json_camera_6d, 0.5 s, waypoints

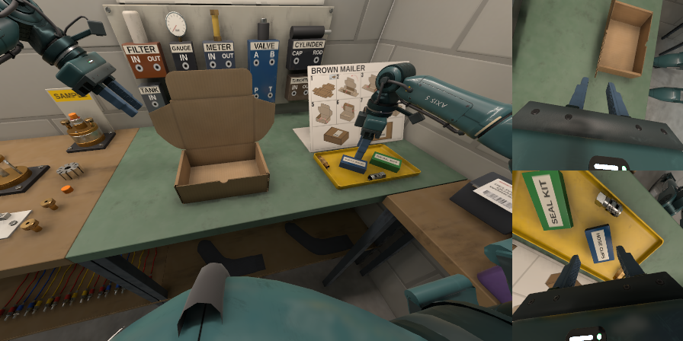R 339 -70 555, 1 75 67, -49 58 -65, 66. L -314 -161 437, 52 54 67, 21 68 -70, 34. Base. Head -13 42. Camera 396, 0 -74 -67
{"right": {"position": [0.339, -0.070, 0.555], "rotation": [0.871, 0.324, -0.370, -0.492, 0.583, -0.647], "gripper": 0.066}, "left": {"position": [-0.314, -0.161, 0.437], "rotation": [0.831, -0.501, -0.242, 0.205, 0.680, -0.704], "gripper": 0.034}, "base": [0.000, 0.000, 0.000], "head": [-0.219, 0.740]}

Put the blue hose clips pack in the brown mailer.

{"right": {"position": [0.335, -0.047, 0.569], "rotation": [0.871, 0.324, -0.370, -0.491, 0.583, -0.647], "gripper": 0.060}, "left": {"position": [-0.314, -0.162, 0.437], "rotation": [0.831, -0.501, -0.242, 0.205, 0.680, -0.704], "gripper": 0.034}, "base": [0.000, 0.000, 0.000], "head": [-0.220, 0.740]}
